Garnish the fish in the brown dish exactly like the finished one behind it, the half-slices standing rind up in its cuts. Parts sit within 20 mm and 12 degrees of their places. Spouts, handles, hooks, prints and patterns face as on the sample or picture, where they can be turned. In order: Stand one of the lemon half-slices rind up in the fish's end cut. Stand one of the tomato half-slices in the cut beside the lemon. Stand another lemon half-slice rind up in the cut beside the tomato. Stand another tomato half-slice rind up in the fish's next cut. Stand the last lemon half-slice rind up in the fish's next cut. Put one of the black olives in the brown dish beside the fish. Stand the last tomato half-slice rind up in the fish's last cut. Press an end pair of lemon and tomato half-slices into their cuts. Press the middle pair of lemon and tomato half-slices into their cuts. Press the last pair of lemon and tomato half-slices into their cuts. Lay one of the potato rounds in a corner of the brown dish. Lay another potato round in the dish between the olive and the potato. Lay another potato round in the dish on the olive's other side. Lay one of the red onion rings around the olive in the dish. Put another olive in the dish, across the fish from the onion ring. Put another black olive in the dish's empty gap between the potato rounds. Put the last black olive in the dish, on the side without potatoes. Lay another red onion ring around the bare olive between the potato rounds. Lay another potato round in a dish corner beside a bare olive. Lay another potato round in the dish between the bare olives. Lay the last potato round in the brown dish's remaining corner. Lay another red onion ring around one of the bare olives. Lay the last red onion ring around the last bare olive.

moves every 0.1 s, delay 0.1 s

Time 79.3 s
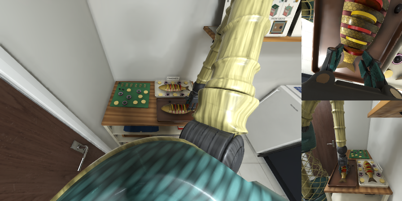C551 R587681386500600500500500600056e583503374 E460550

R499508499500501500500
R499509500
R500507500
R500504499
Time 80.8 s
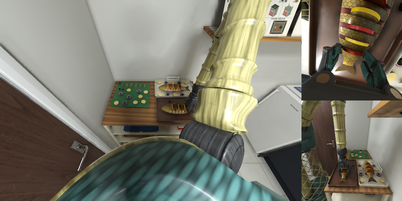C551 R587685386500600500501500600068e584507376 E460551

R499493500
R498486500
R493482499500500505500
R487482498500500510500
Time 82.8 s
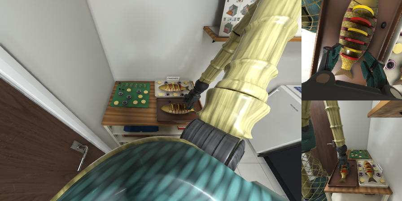C551 R580677386484599500500500600054e600502364 E460551

hold
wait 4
R499499499
hold
R499499499
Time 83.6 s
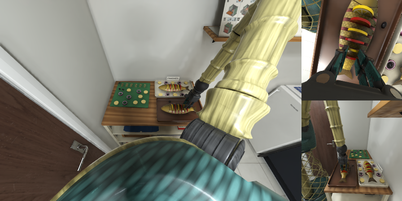C550 R580677386484599500500500600030e600502364 E460551

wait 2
R500502499
R499505499
R499506500
R500505500
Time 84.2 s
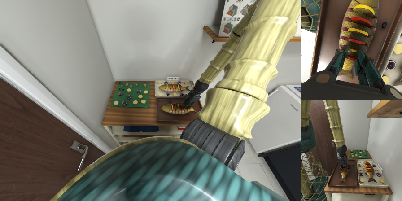C550 R580678386484599500500500600030e600503365 E460551

R500505499
R500506499
hold
hold
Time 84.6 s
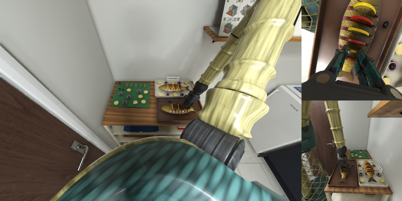C550 R580680386484599500500500600030e601505366 E460551

hold
hold
R500496500
R498491500500500498500
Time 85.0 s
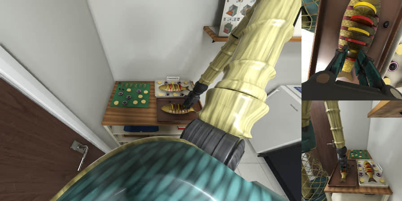C550 R580680386484599500500500600030e601504366 E460551

R489487500500500497500
R477487499500500496500
R470492498500500496500
R471497499500500496500
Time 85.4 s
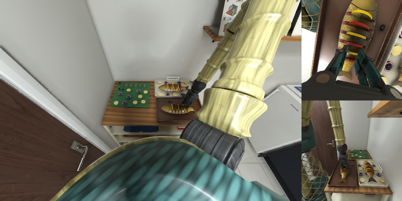C551 R573676385488599500500500600030e585499369 E460550

R478500499500500497500
R488503499
R496506500500500500500
R500508501
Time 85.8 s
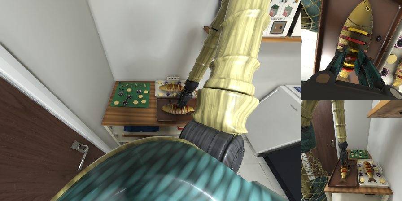C550 R566676386492600500500500600030e578499374 E460551

R500507501
R499505499
R499503499
hold
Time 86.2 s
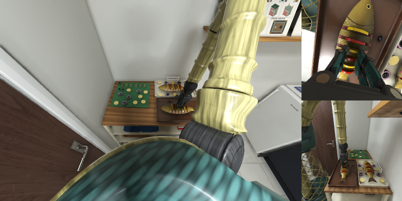C550 R566678386492600500500500600030e578501375 E460550

hold
R500497499499500499500
R498492499499500498500
R487490500500500496500
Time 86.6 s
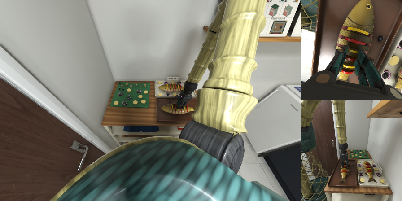C551 R566678385493600500500500600030e574499374 E460551

R475491499500500495500
R470494499500500495500
R472498499500500496500
R481501500500500497500
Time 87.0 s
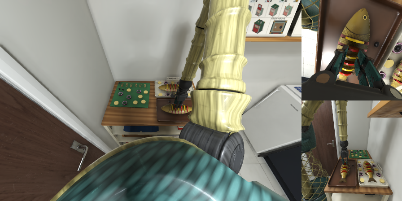C550 R557675386500600500500500600030e554497377 E460550

R489504500
R495506500
R498506500
R500506499
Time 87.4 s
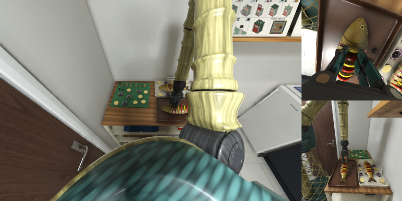C551 R552677386502600500500500600030e548499379 E460551

R500506499
R501505500
hold
R500502500
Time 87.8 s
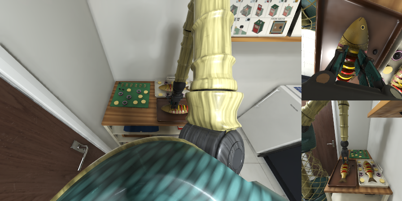C550 R552678386502600500500500600030e549500380 E460551

hold
R500501500500500499526
R499495500
R496489503500501500500
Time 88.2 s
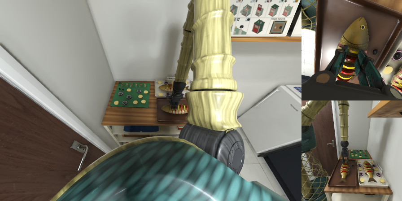C550 R552678386502600499500501600044e547500380 E460551

R485486512501508501500
R473489522501517500500
R463493530500524500500
R459496535499528501500
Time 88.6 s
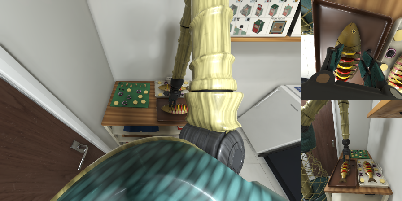C550 R545674391502600500513499599056e541496378 E460551

R459497536500530501500
R460498534501530501500e450507498
R459498534501529501500e448509497
R458499534500529501500
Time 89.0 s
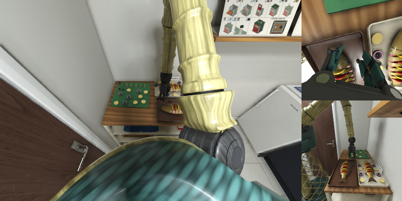C550 R526673408501600499558500581056e515499376 E460551

R458500535500529501500
R459502535501529501500
R460504534501529501500
R461507533501529500500
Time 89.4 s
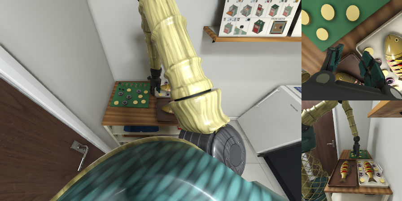C551 R508673423500600499587500548056e493508373 E460550

R462512532501529500500
R466517529501527501500e459537497
R476521521501521501500e472533501
R487521512501514500500e485526504
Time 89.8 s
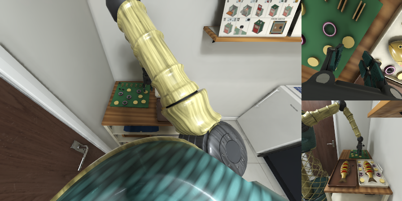C550 R493679436500600499600500509056e475523372 E460551

R496515505501507500500e496515505
R500508501e501507504
R501504500e502503503
Re502502502
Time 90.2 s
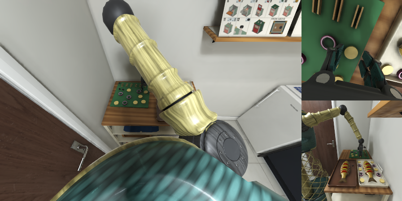C550 R490686438500600500600500500056e473528373 E460551

hold
hold
hold
hold
R499503499
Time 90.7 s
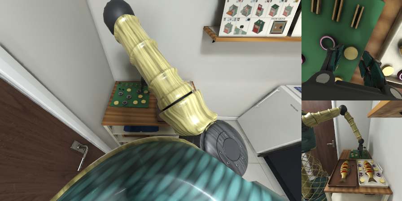C550 R490686438500600500600500500056e473528373 E460551

R498506499
R498508500
R499509500
R499508499
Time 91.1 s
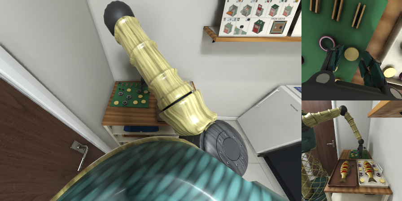C550 R490688438500600500600500500056e473530374 E460551

R499505499
hold
R500500500
hold
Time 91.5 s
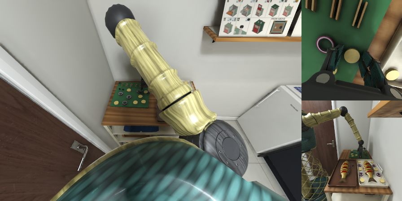C550 R490690438500600500600500500056e473531375 E460551

hold
R500500500500500500483
hold
R500499499
hold
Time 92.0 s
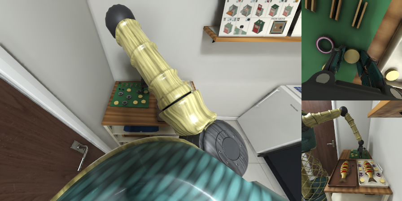C550 R490691438500600500600500500042e473531375 E460551

hold
hold
R499492500
R501484499
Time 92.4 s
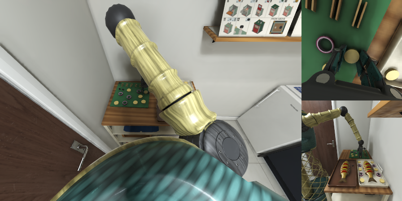C551 R490689438500600500600500500041e473530374 E460551

R511474496e504479493
R523469493e512472494
R537474490e524472501
R548484487e533476507
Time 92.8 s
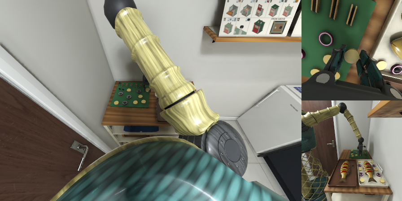C550 R496679437500600501600500500041e476522373 E460551

R553493486e539481511
R554497486e542485513
R554499485e543488513
R553499485e544489512
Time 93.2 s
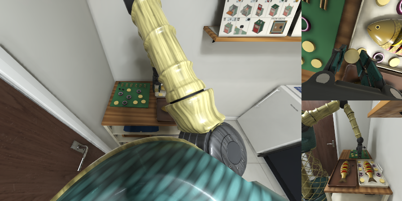C551 R522676430500600500600500500041e497512378 E460550

R554499484e545491511
R554499485
R553500485
R553500485
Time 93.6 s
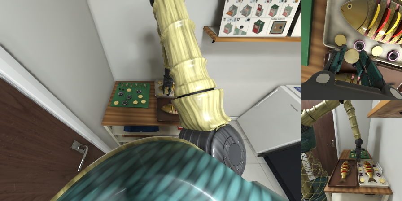C551 R545676423500600500600500500041e519508383 E460550

R553499486
R553499485
R554500484e544497500
R553500485
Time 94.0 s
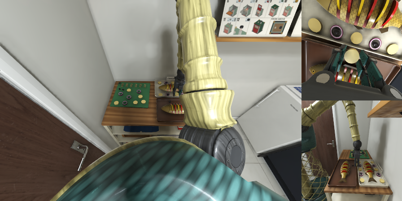C550 R569676417499600500600501500041e541506384 E460550

R553500485
R553502485
R552505485
R548508487
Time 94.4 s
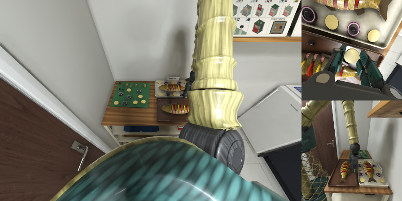C550 R592677411499600500600501500041e562506382 E460551

R537512490
R525515493
R512513496
R503508498
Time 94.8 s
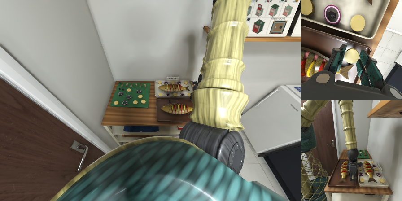C551 R604683408499600500600501500041e574511382 E460551

R499504499
hold
hold
hold
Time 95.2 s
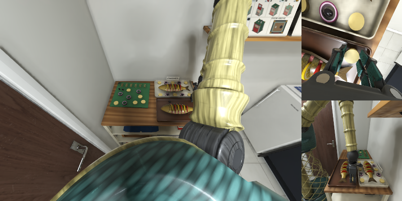C551 R603685408500600500600500500041e573512382 E460550

R499499499
R499501499
R499504499
R500508500
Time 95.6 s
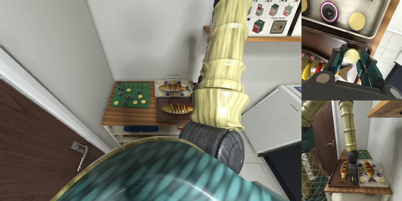C551 R603685408500600500600500500041e575513383 E460550

R500512500
R500515500
R500512500
R500507499
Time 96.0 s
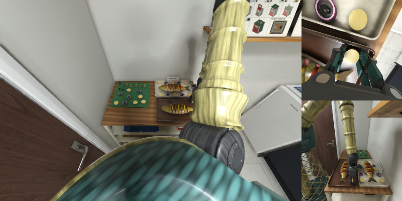C551 R603691408500600500600500500040e577518384 E460551

hold
R498499498
hold
hold
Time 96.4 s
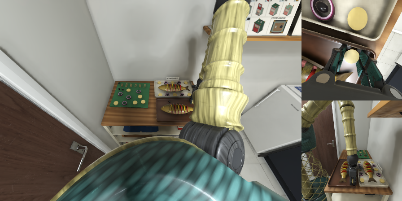C551 R602692407500600500600500500040e576518384 E460551

hold
hold
R499499498
R499499499
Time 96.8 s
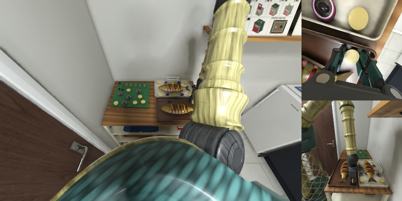C551 R602691407500600500600500500040e577517384 E460551

hold
R500500500
hold
R501501500500500500515
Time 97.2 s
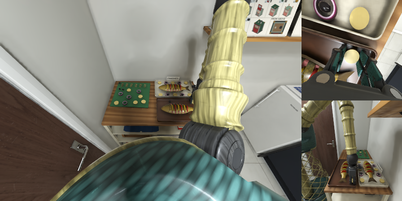C550 R603691408500600500600500500040e578518385 E460551

hold
hold
hold
hold
